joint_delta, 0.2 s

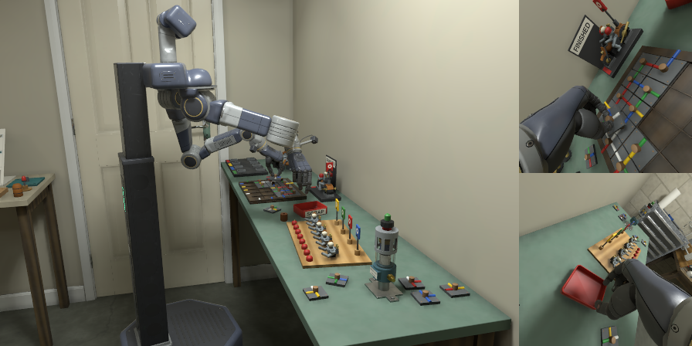R joints 36 74 -100 89 55 -111 147, 464 -250 95, -1 1 -100, -5 -100 -1, 20, tips 15 22 124, 15 71 125, 7 43 74, -10 40 66, -21 40 59. L joints 28 22 -60 101 2 -75 5, 500 83 71, 12 21 -97, -89 45 -1, 1, tips 15 -36 124, 15 -61 125, 7 -45 64, -10 -42 57, -22 -41 52. Torso joints 611. Base. Camera -291 -1614 566, 38 89 -25, 92 -39 -2

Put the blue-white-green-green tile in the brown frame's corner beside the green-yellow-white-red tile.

R594575434551562555504501t500500500i500500500m500500500r500500499l500500500 L422465472538391431631499t500493498i501508498m500500500r500500500l501501500 B500500500
